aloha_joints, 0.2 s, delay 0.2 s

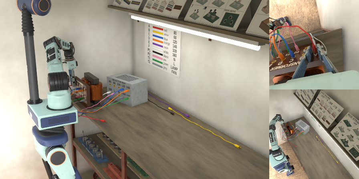R joints -81 62 -32 52 26 70 56, 308 611 129, 8 -1 -100, 1 100 -1, 24. Torso joints 423. Base. Camera -509 -1988 966, 43 84 -31, 89 -46 -1
[-1.410, 1.089, -0.563, 0.914, 0.450, 1.216, 0.985, 0.18, 0.423, 0.000, 0.000, 0.000]

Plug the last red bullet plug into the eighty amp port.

[-1.495, 0.962, -0.617, 1.103, 0.457, 1.186, 0.994, 0.18, 0.424, 0.000, 0.000, 0.000]
